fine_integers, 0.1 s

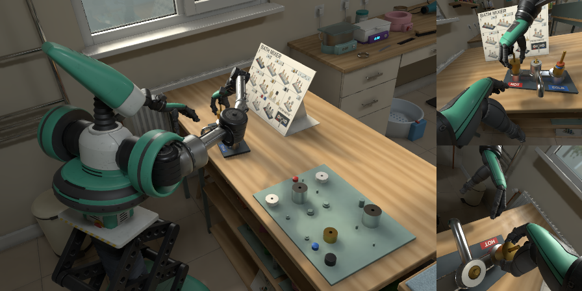R 655 -45 89, -1 0 -100, 10 99 0, 35, tips 15 21 124, 24 71 125, 6 71 125, -10 40 66, -21 39 59. L 529 54 73, -6 -46 -89, -97 23 -5, 96, tips 15 12 123, 21 -106 124, 4 -106 125, -13 -107 122, -28 -104 102. Base. Camera -527 -834 927, 67 47 -58, 51 -85 -10
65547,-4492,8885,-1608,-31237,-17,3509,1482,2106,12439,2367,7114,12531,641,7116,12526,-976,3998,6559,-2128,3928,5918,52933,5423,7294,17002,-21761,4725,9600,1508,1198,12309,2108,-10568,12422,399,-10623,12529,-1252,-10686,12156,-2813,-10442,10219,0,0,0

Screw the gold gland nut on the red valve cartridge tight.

65542,-4489,8909,-1779,-31229,-2,1932,1597,3584,12167,2260,6428,12442,642,6515,12343,-977,4000,6311,-2068,3928,5665,52912,5396,7306,17001,-21762,4727,9600,1508,1198,12309,2108,-10568,12423,399,-10623,12529,-1252,-10686,12156,-2813,-10442,10219,-5,3,2
